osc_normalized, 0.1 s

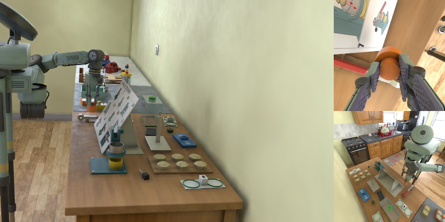R 526 137 139, -5 -6 -100, -95 -30 7, 28. Base. Camera 305 -1812 669, 30 91 -27, 95 -29 9

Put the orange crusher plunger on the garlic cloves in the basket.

[-0.008, -0.145, 0.017, 0.000, 0.000, 0.000, 0.62, 0.000, 0.000, 0.000]
